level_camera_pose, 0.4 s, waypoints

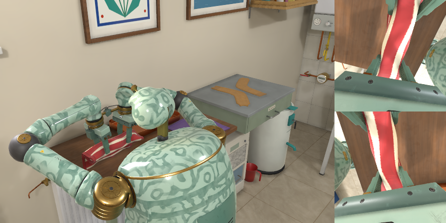R -200 672 1174, -9 99 -10, -76 0 65, 45. L -280 671 1090, 9 99 12, 75 1 -66, 49. Base. Camera 789, -1 42 91, 100 2 0
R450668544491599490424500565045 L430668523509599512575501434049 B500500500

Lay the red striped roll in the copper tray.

R452666541492599489424501565041 L433666520510599512576500435045
